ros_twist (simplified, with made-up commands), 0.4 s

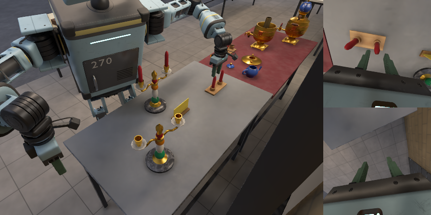R 497 -323 1042, 1 -1 -100, 99 14 1, 54. L 209 574 898, -1 0 -100, 24 -97 -1, 39. Base. Camera 932 -219 1565, -64 37 -68, 50 87 0

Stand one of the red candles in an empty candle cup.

right_twist: {linear: {x: 0.000, y: 0.000, z: 0.000}, angular: {x: 0.00, y: 0.00, z: 0.00}}
right_gripper: {position: 0.054}
left_twist: {linear: {x: -0.001, y: 0.003, z: -0.080}, angular: {x: 0.00, y: 0.00, z: 0.00}}
left_gripper: {position: 0.039}
cmd_vel: {linear: {x: 0.000, y: 0.000}, angular: {z: 0.000}}
